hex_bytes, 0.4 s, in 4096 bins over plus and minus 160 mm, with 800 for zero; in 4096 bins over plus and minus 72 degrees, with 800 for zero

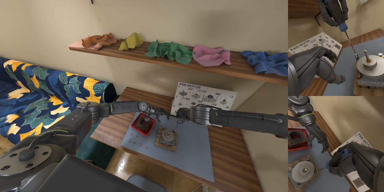R 211 502 298, -3 100 -4, -1 4 100, 22, tips 13 21 105, 20 55 106, 5 56 105, -9 36 47, -18 35 43. L 141 608 361, 39 90 -18, -91 35 -22, 49, tips 13 -8 104, 20 -70 106, 5 -70 105, -8 -34 55, -18 -33 50. Base. Camera 750, 0 71 70, 100 0 0

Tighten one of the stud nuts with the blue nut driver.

8037DB7FE8287CD421EAB8008008008008008008008008008008008008008008008067FE800800800800629800800800800800800800800800800800800800800800800800800
